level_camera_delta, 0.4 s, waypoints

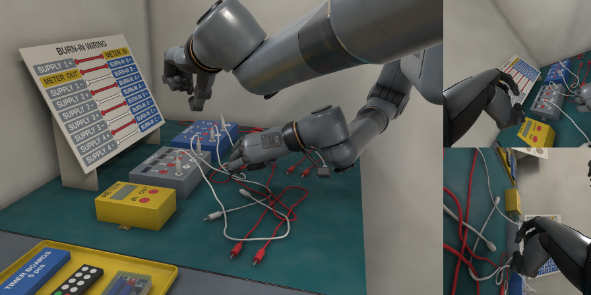R 46 361 827, -39 69 61, -91 -19 -36, 8, tips 17 29 107, 25 63 109, 6 44 75, -13 40 67. L -60 164 688, -20 90 40, 42 45 -79, 7, tips 17 -30 108, 25 -63 109, 6 -44 75, -13 -40 66. Base. Camera 424, 0 35 94, 100 0 0

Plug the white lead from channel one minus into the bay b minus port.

R502540492500495500501t500501500i500500500m500500500r500500500 L500500500500500500501t500500500i500500500m500500500r500500500 B500500500
